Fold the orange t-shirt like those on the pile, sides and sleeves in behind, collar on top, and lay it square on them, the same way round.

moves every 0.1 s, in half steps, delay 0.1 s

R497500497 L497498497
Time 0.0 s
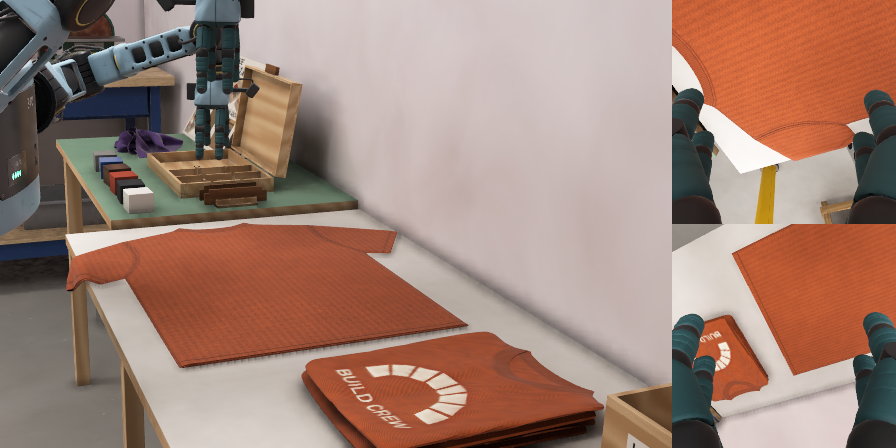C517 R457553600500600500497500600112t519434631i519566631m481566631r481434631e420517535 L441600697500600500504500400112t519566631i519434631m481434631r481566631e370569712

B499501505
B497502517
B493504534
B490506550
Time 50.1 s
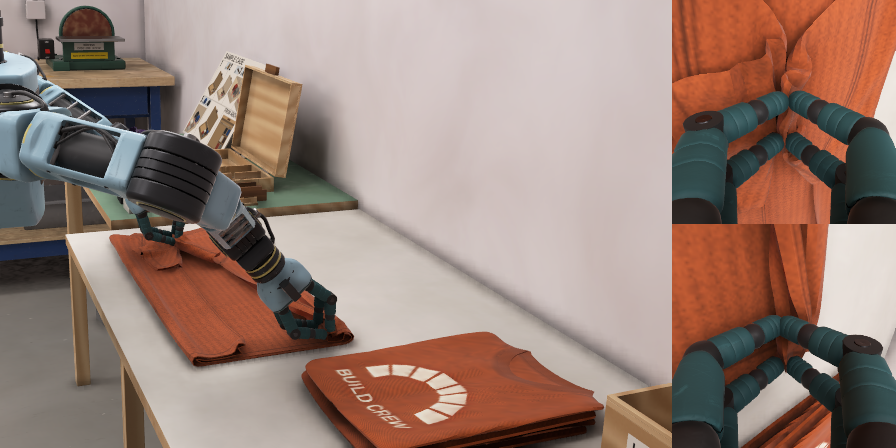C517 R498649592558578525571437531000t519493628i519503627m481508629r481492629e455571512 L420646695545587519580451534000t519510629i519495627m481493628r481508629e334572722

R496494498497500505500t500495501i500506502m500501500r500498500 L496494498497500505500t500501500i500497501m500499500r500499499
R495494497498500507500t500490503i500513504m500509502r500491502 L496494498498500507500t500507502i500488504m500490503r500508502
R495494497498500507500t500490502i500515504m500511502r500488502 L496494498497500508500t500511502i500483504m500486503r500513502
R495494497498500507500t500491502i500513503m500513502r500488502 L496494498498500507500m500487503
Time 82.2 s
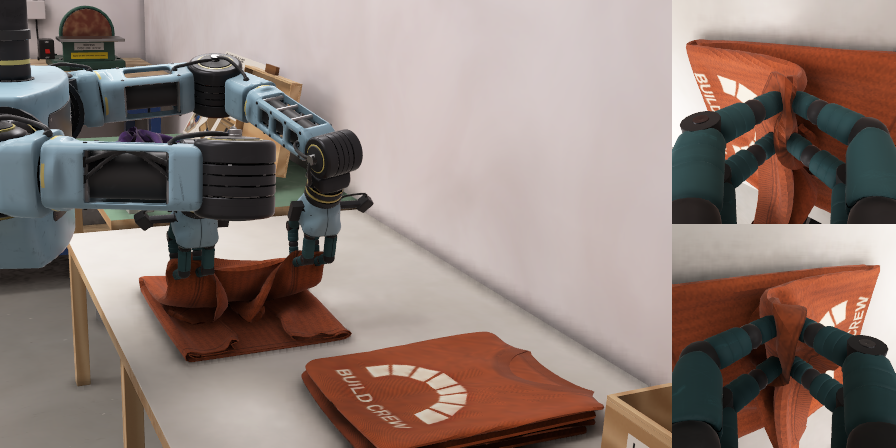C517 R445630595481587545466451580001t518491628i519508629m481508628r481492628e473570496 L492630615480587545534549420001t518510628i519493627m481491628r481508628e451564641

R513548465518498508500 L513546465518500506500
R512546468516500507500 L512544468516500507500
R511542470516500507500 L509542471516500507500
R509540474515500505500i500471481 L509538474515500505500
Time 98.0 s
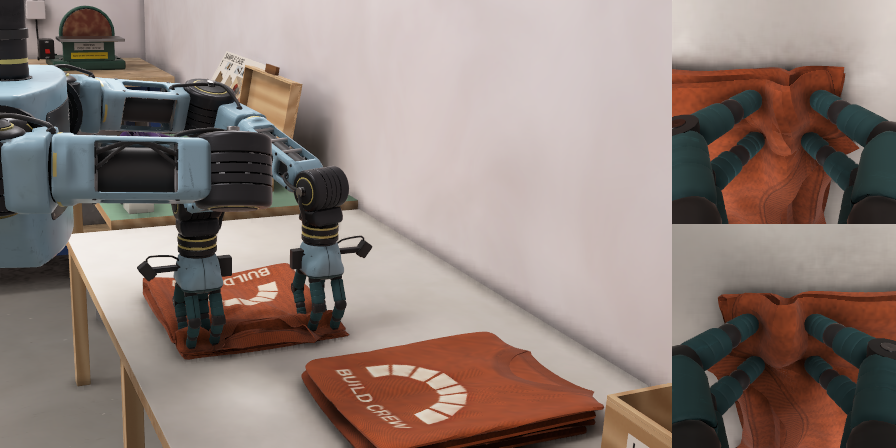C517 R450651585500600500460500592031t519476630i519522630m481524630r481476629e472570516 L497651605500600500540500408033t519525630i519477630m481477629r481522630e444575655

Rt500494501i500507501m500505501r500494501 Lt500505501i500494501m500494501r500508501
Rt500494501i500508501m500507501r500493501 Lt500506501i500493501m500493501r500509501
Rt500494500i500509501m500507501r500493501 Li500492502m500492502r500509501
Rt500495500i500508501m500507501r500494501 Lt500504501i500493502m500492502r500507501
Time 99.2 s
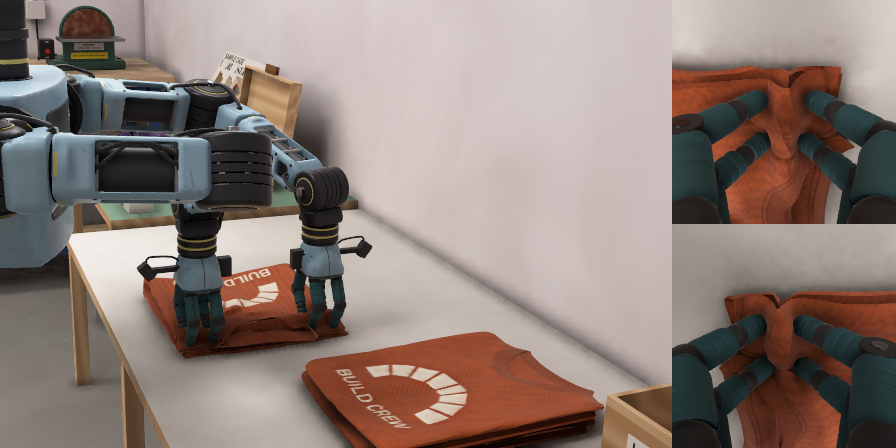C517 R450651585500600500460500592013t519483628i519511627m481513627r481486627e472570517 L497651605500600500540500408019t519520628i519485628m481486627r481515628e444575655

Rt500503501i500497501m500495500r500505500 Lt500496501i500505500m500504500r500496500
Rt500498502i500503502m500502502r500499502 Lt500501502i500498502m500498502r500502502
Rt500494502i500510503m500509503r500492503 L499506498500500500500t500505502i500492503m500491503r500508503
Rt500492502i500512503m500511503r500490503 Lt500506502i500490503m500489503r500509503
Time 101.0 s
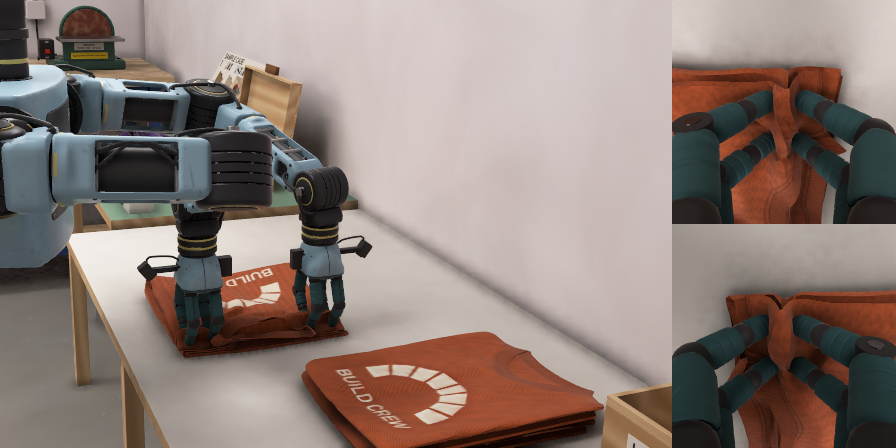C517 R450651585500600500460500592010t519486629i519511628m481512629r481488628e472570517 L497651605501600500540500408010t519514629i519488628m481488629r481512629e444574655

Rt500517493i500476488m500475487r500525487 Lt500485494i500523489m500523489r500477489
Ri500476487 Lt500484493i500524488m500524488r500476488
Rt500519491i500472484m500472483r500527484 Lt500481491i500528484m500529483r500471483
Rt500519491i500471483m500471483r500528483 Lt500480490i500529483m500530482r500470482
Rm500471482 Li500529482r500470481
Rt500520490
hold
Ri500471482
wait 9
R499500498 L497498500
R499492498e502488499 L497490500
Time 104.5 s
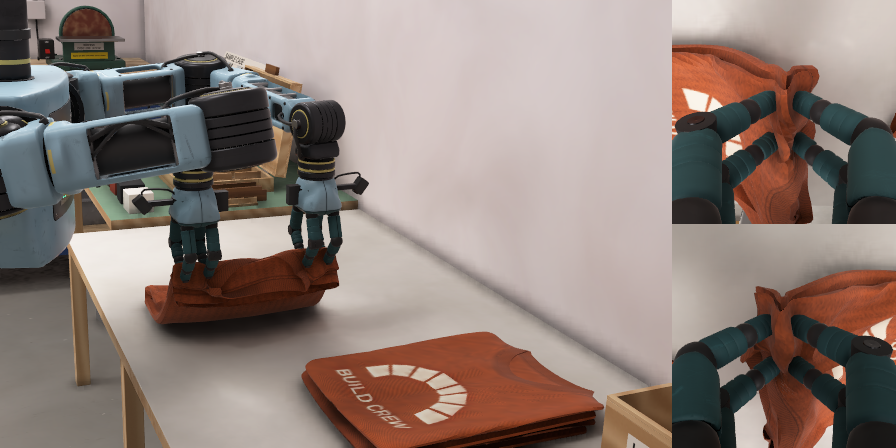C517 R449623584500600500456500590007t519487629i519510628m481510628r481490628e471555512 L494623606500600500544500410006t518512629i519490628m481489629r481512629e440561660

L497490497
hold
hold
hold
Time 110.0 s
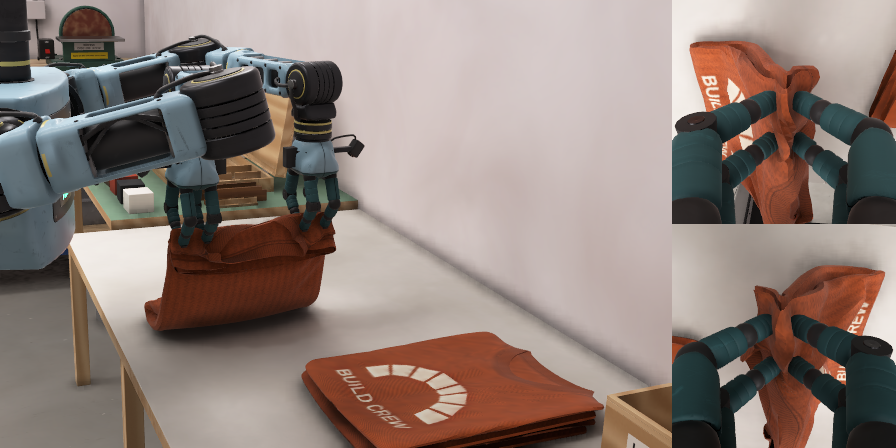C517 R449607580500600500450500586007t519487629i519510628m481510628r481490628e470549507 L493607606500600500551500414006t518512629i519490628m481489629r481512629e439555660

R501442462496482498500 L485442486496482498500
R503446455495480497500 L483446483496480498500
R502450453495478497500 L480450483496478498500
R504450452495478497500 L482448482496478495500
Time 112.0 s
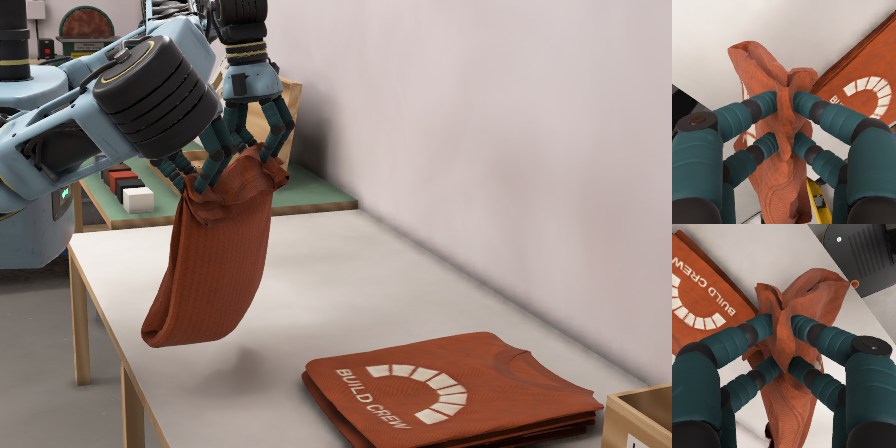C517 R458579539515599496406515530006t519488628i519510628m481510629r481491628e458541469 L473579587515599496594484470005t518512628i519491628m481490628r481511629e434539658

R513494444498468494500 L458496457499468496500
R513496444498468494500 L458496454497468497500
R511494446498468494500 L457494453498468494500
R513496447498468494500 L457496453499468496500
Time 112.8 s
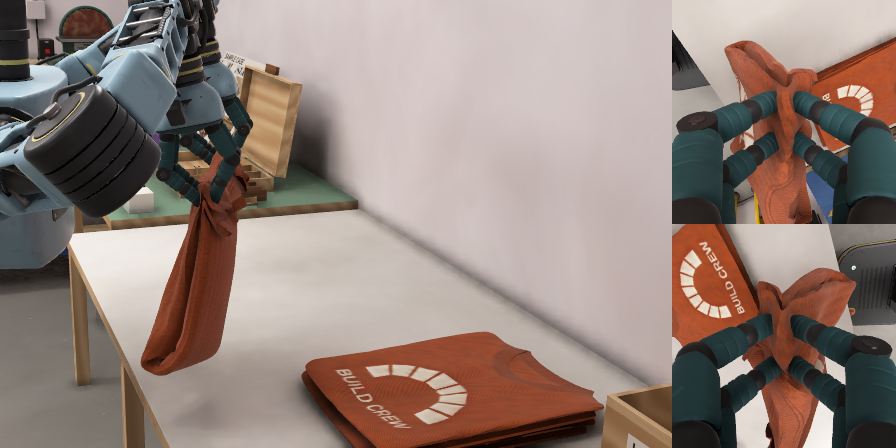C517 R464577521521598502403521493006t520488628i519510628m481510629r481491628e446552449 L460577571522598502597478507005t518512628i519491628m481490628r481511629e435528645

R498498470499480496500 L464498467500480497500
R493498477497484497500 L467498473499484498500
R492498481499486498500 L469498476499486498500
R492498481499488498500 L469498476499486498500
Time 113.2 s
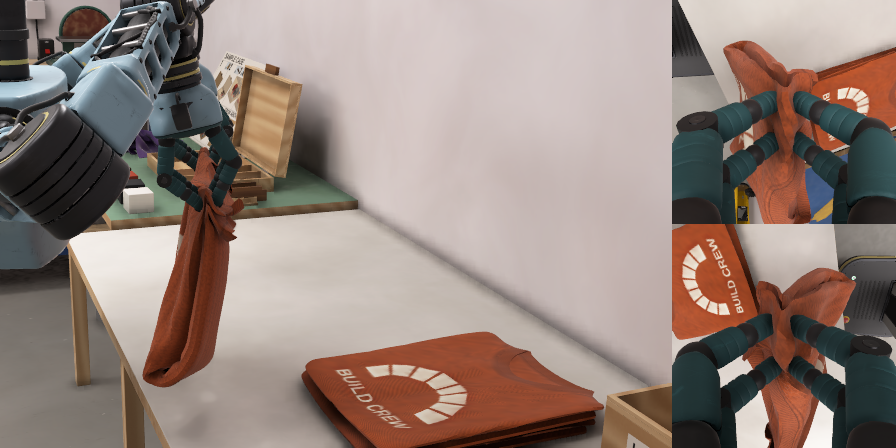C517 R464577516523597504404523483006t520488628i519510628m481510629r481491628e441555445 L455577565523597504596477517005t518512628i519491628m481490628r481511629e435524639

R490498479502488499500 L469498476500488500500
R490498479500488497500 L469498476500488500500
R489498481499488498500 L470500478500488500500
R492498488499490498500 L479500484
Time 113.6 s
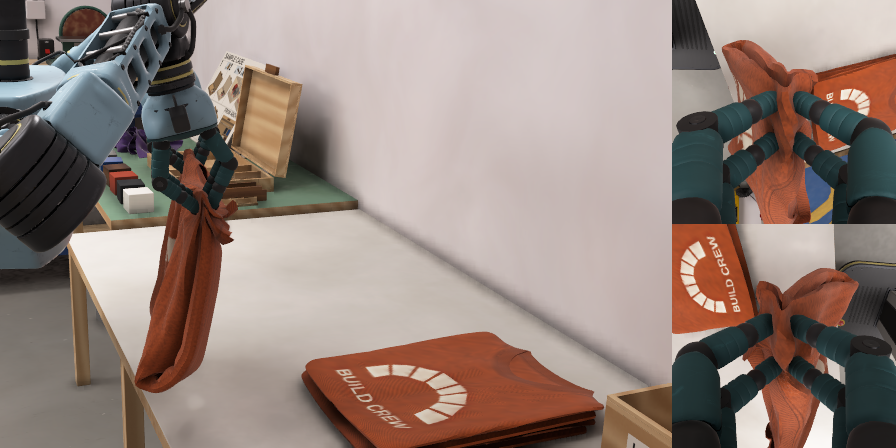C517 R463577513523597506406524477006t520488628i519510628m481510629r481491628e437556443 L451577562523597506594476523005t518512628i519491628m481490628r481511629e435523635

hold
L494498500499498498500
hold
R497500503500500500500
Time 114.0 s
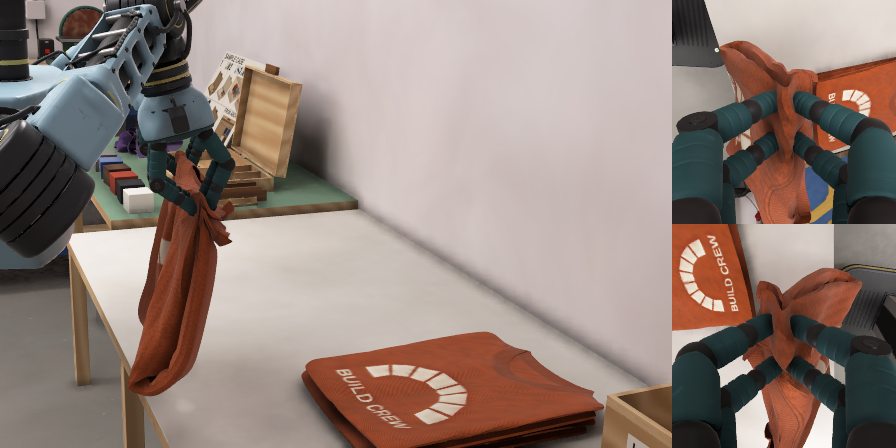C517 R462577512523597506407524474006t520488628i519510628m481510629r481491628e435557441 L449577560523597507594476526005t518512628i519491628m481490628r481511629e434521633

hold
hold
hold
R495498504
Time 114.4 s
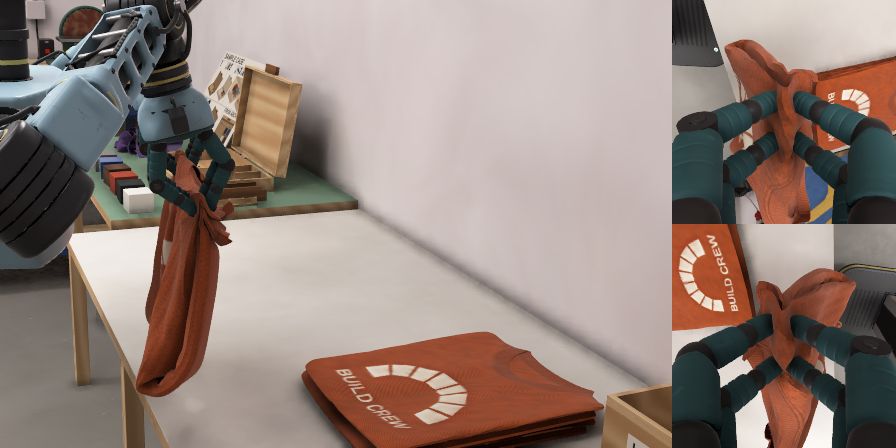C517 R462577511523597506406524474006t520488628i519510628m481510629r481491628e435557441 L449577560523597507594476526005t518512628i519491628m481490628r481511629e434521633

hold
L495498504
hold
hold
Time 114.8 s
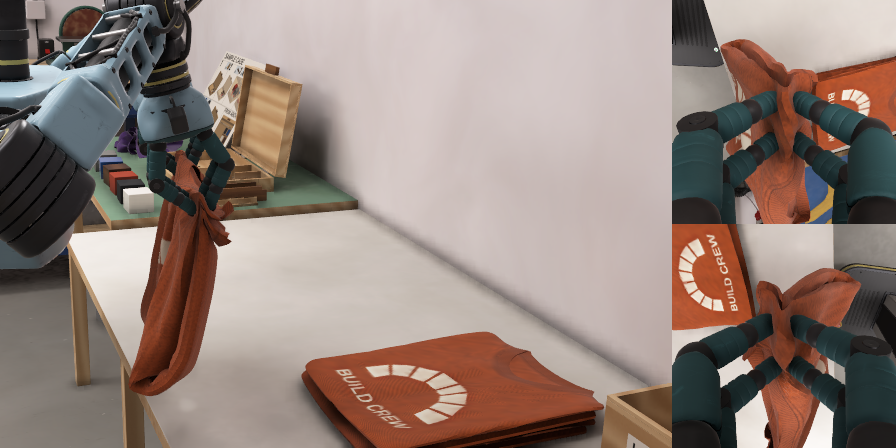C517 R462577512523597506406524474006t520488628i519510628m481510629r481491628e435557441 L449577560523597507594476526005t518512628i519491628m481490628r481511629e434521633

hold
hold
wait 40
B504497502
B512490507
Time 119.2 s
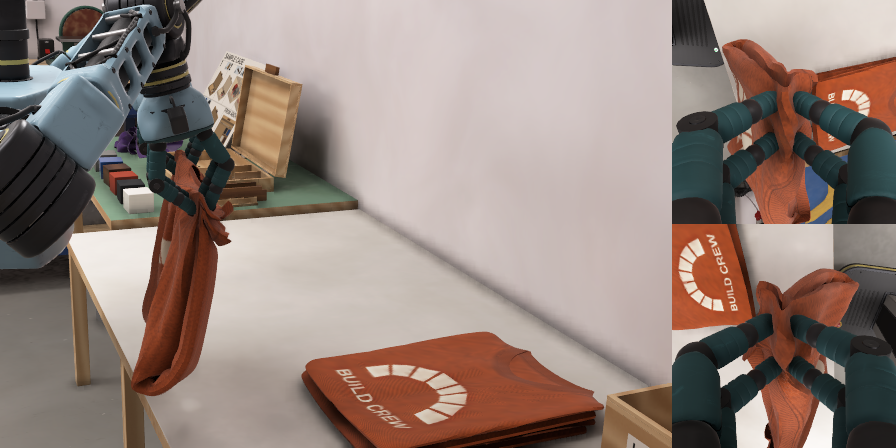C517 R462577512523597506406524474005t520488628i519510628m481510629r481491628e436557441 L449577560523597507594476526005t518512628i519491628m481490628r481511629e434521633

B523480513
L507502496 B533471519
B541465524
B546461527
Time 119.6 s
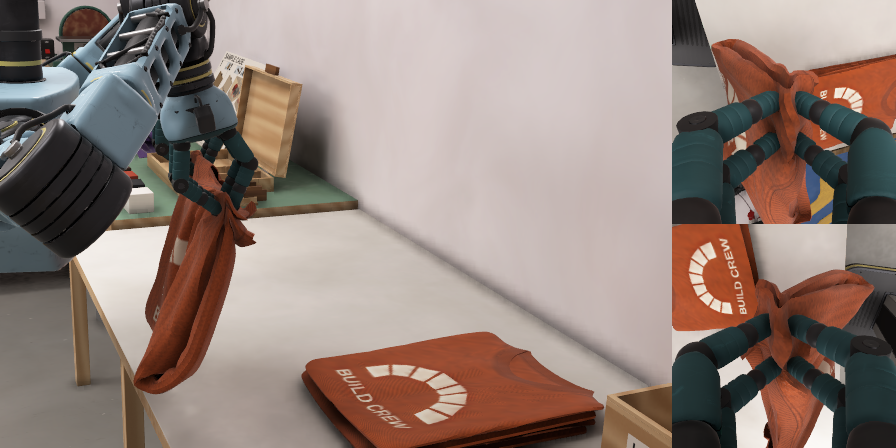C517 R475577509524597507408525470005t520488628i519510628m481510629r481491628e456557436 L460577556523597507592475530005t518512628i519491628m481490628r481511629e445521627

B548460527
B546461527
B542464525
Rm500471481 B536469521
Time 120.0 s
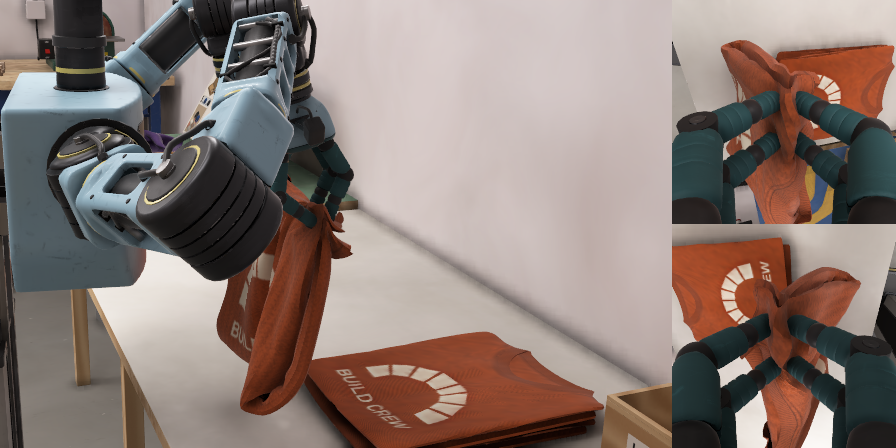C517 R502578503522597509410524463005t520488628i519510628m481510629r481491628e487557429 L483577549522597509590476537005t518512628i519491628m481490628r481511629e461521619

B527477515
B517486510
hold
hold
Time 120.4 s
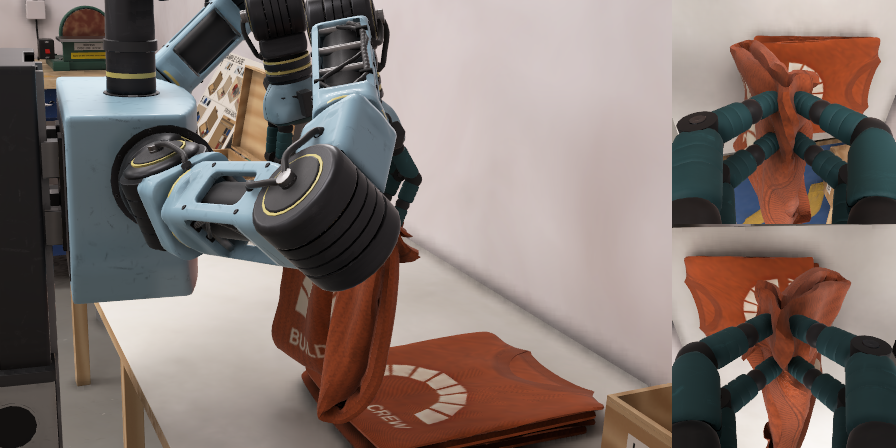C517 R516578501522597510412524459005t520488628i519510628m481510629r481491628e501557428 L495577547522597510588476540005t518511628i519491628m481490628r481511629e468521617

hold
hold
hold
hold
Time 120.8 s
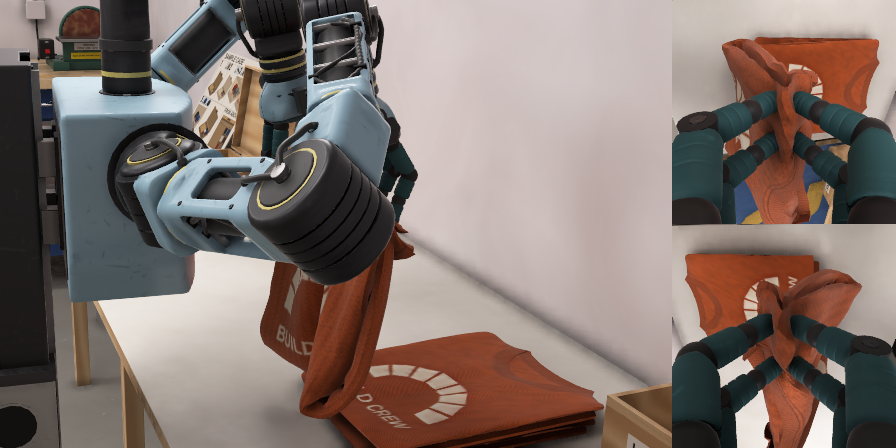C517 R514577502522597510412524459005t520488628i519510628m481510629r481491628e500557428 L494577547522597510588476541005t518511628i519491628m481490628r481511629e468521617

hold
hold
L494498502
hold
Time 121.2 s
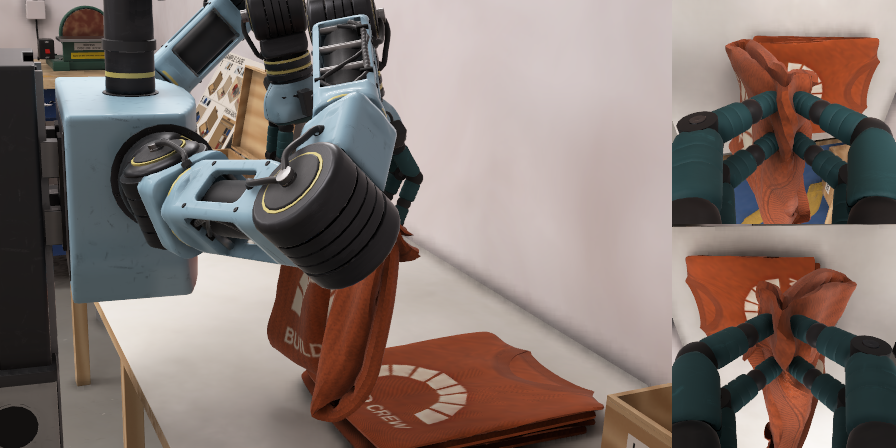C517 R515577501522597510412524459005t520488628i519510628m481510629r481491628e500557428 L494577547522597510588476540005t518511628i519491628m481490628r481511629e468521617

hold
hold
hold
hold
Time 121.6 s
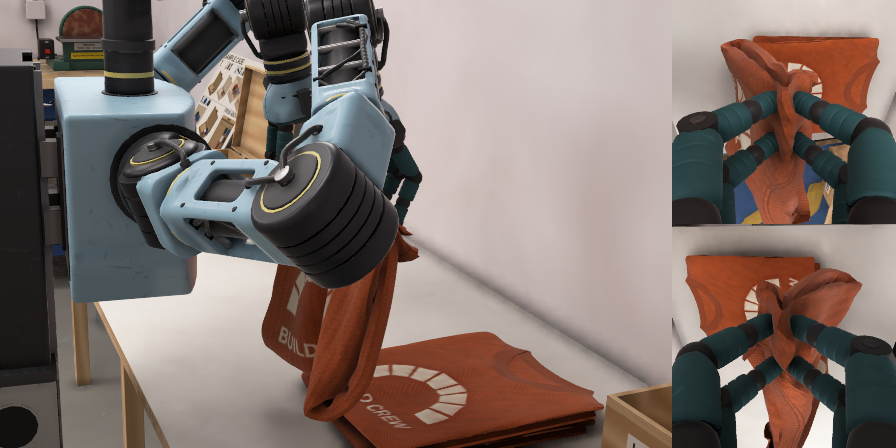C517 R515577501522597510412524459005t520488628i519510628m481510629r481491628e500557428 L494577547522597510588476541005t518511628i519491628m481490628r481511629e468521616

hold
hold
hold
hold
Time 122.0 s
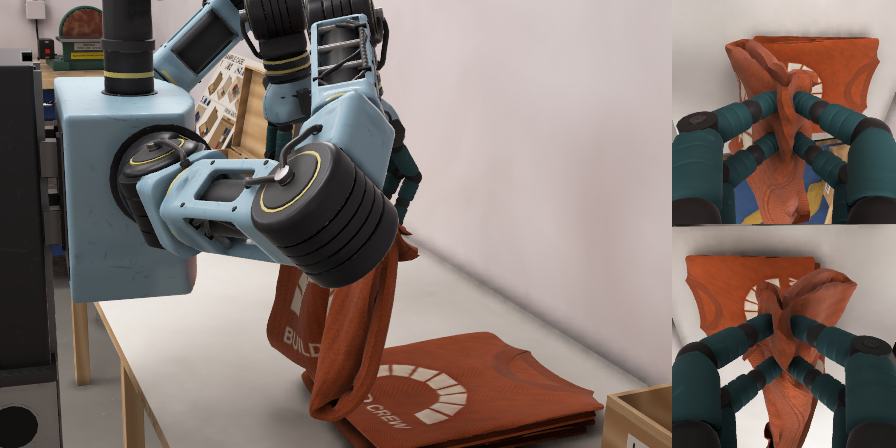C517 R515577501522597510412524459005t520488628i519510628m481510629r481491628e500557428 L494577547522597510588476541005t518511628i519491628m481490628r481511629e468521616

hold
hold
hold
hold
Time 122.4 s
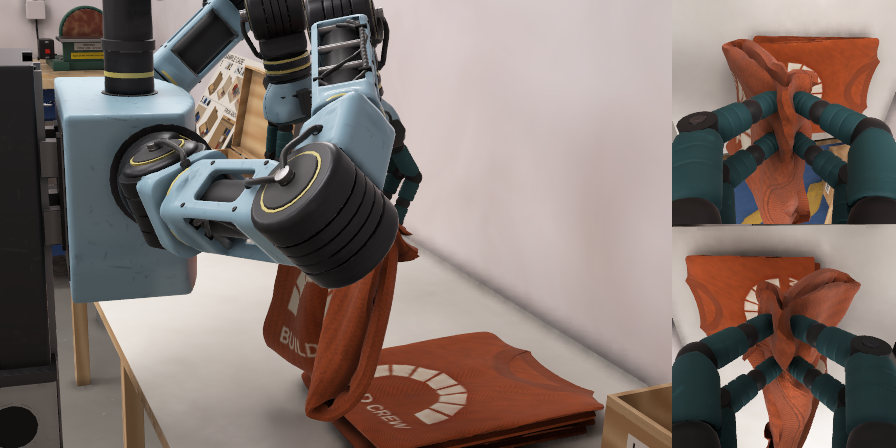C517 R515577501522597510412524459005t520488628i519510628m481510629r481491628e500557428 L494577547522597510588476540005t518511628i519491628m481490628r481511629e468521616

hold
hold
hold
hold
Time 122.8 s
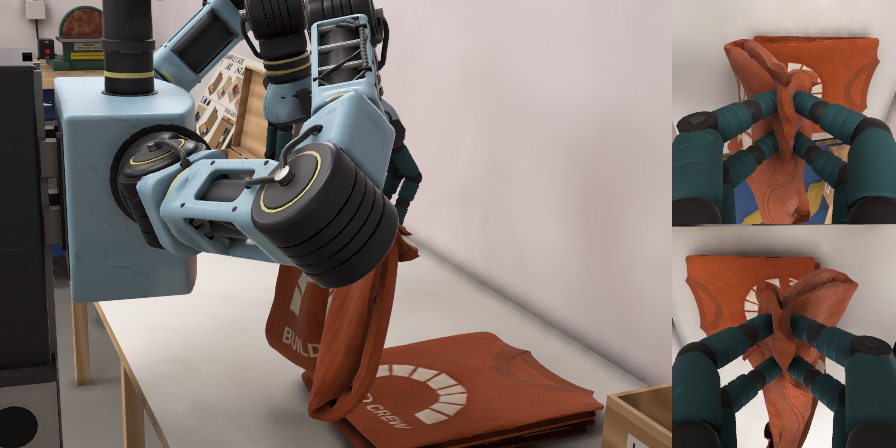C517 R515577501522597510412524459005t520488628i519510628m481510629r481491628e500557428 L494577547522597510588476540005t518511628i519491628m481490628r481511629e468521616

hold
hold
hold
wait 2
R503510500 L501510502
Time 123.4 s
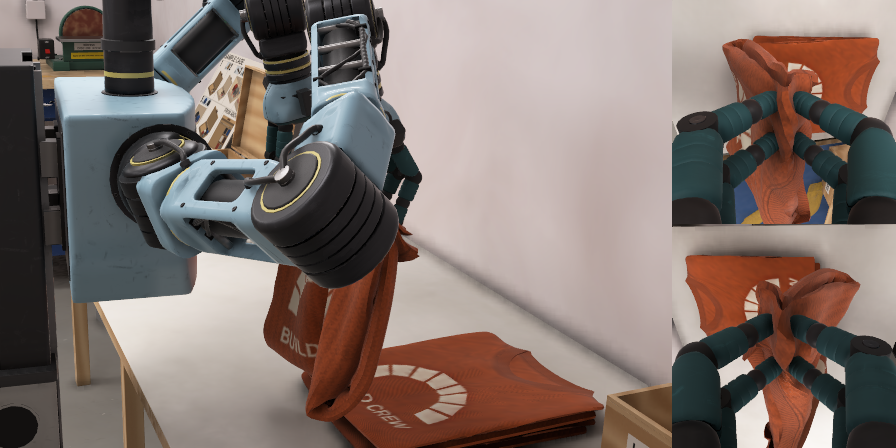C517 R515577501522597510412524459005t520488628i519510628m481510629r481491628e500557428 L494577547522597510588476541005t518511628i519491628m481490628r481511629e468521617

R506520500 L504522502
R508528501 L507532502
R511532501 L510534502
R514532504 L514534504
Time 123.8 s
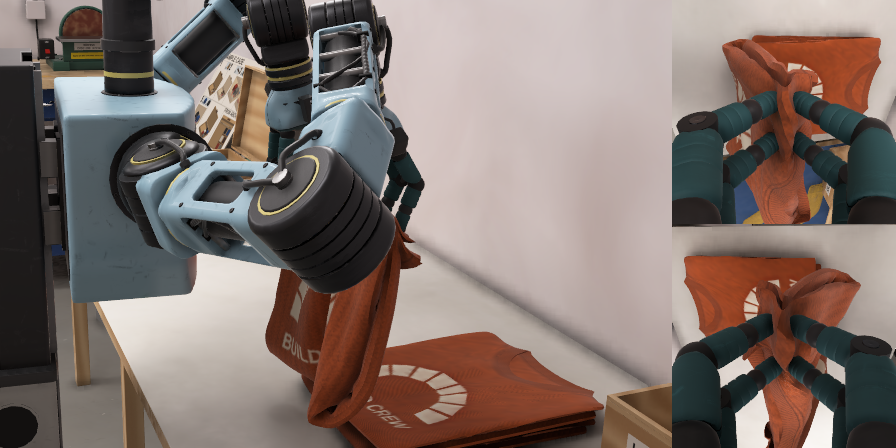C517 R516581501522597510412524459005t520488628i519510628m481510629r481491628e499559427 L495581547522597510588476540005t518511628i519491628m481490628r481511629e469523616

R519532507 L518532508
R522530510498500501500 L520532511498500501500
R523530512 L523530515
R523530515498500501500 L525530513
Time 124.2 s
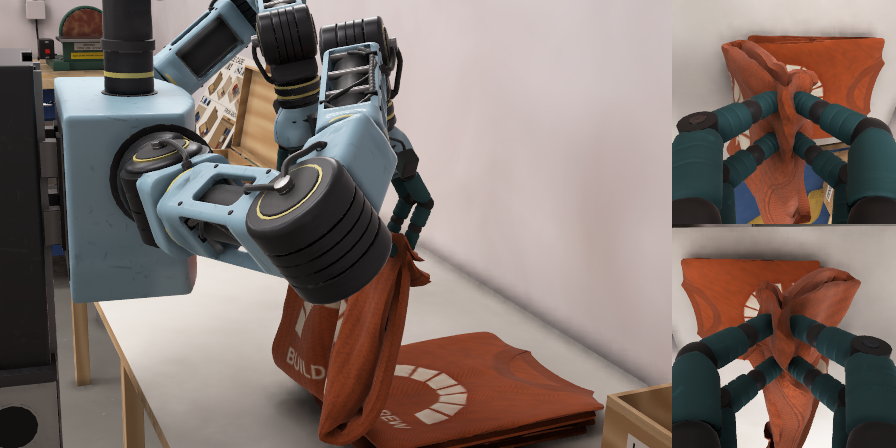C517 R520586502521597510412523459005t520488628i519510628m481510629r481491628e500560427 L499586548521597510588476540005t518511628i519491628m481490628r481511629e471525617

R525532513 L525532513498500501500
R529534515498500501500 L529536515
R533540517 L533540517497498503500
R537542518497500503500 L537542518
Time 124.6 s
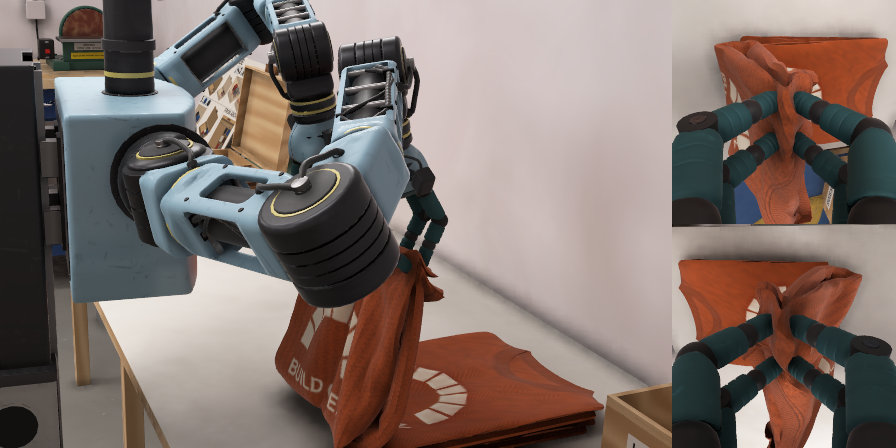C517 R525592504520598509411522459005t520488628i519510628m481510629r481491628e502562428 L504592550520597509589478540005t518511628i519491628m481490628r481511629e473529619

R540544519 L539544521497498503500
R540544519498500504500 L539544521497500503500
R540544519 L539544521
R538544520500500503500 L538544520498500504500
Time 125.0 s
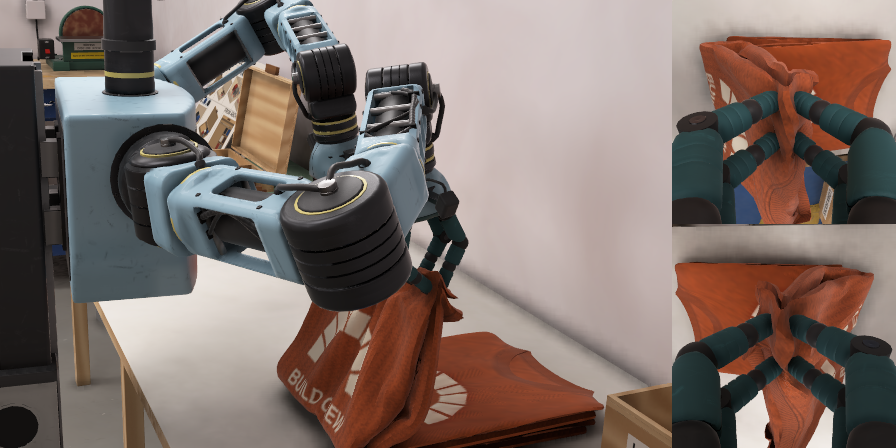C517 R531599507518598508411519459005t520488628i519510628m481510629r481491628e506564431 L510599553518598508589480541005t518511628i519491628m481490628r481511629e476533620

R538544520498498501500 L540544519
R538544520498498501500 L540544519
R540544519497500503500 L540544519498500501500
R540542519e522508523 L538544520497500503500
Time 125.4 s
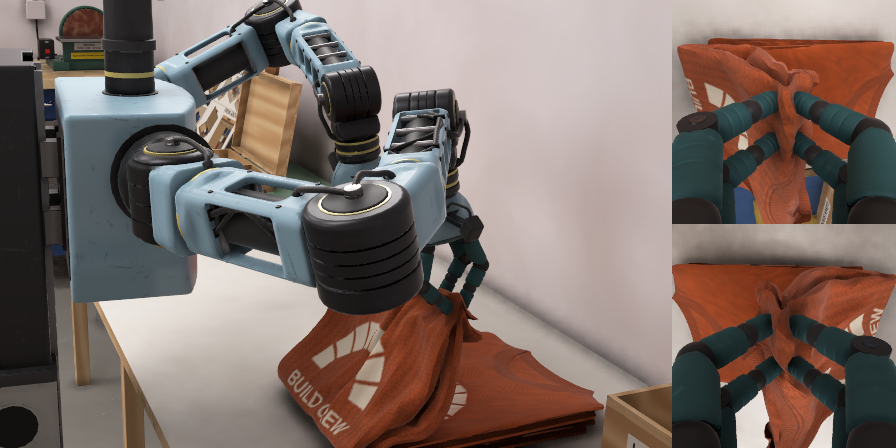C517 R538607510516598507411517459005t520488628i519510628m481510629r481491628e510566435 L517607556516598507590482541005t518511628i519491628m481490628r481511629e479538621

R538542520500500503500e521508521 L538544520
R537540518500500503500e521506524 L538542520498498504500
R534540518498500504500 L535540520498498504500
R534538515 L534538518498498504500
